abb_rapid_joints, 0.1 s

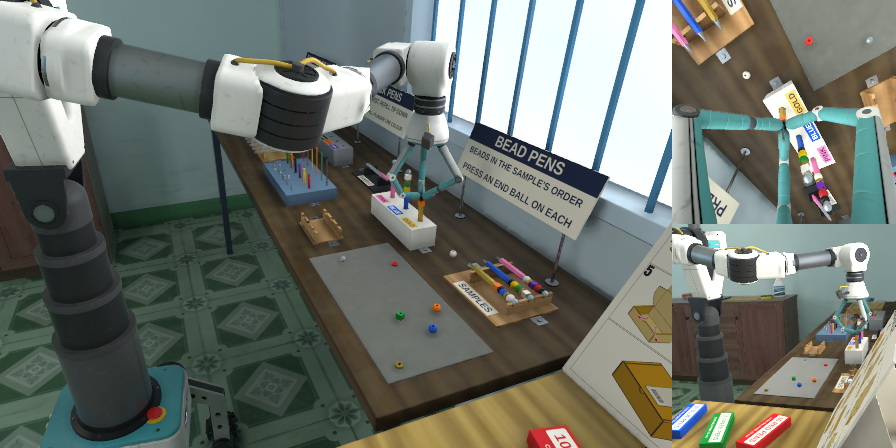R joints 77 13 -77 68 73 -93 -76, 702 -41 77, 0 0 -100, -62 78 0, 6, tips 0 -9 166, 8 5 167, -9 5 167. Torso joints 346. Base. Camera 332 -883 506, 19 87 -46, 98 -22 0
MoveAbsJ [77.3,13.5,-76.6,67.9,72.6,-93.0,-76.1], vmax, fine, tool0;
g_MoveTo 6.2;
Set_thumb [0.0,-8.7,165.8];
Set_index [8.2,4.9,166.7];
Set_middle [-8.8,5.1,166.7];
Set_torso [346.0];
Set_base [0.0,0.0,0.0];

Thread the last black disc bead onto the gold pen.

MoveAbsJ [77.2,13.5,-76.7,67.9,72.5,-92.9,-76.1], vmax, fine, tool0;
g_MoveTo 0.0;
Set_thumb [0.0,3.1,158.8];
Set_index [-7.8,-4.1,155.8];
Set_middle [7.2,-3.9,155.7];
Set_base [0.1,0.0,0.0];
